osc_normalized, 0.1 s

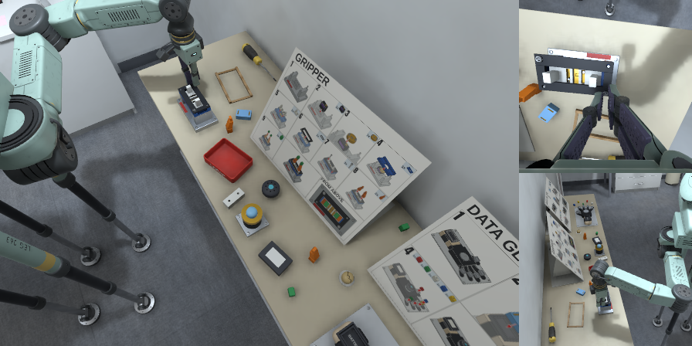R 566 299 90, 0 0 -100, -39 92 0, 8. Base. Camera 593 -457 784, 12 48 -87, 97 -23 0

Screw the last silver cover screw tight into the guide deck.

[0.000, 0.000, 0.000, -0.001, 0.000, -0.054, 1.00, 0.000, 0.000, 0.000]
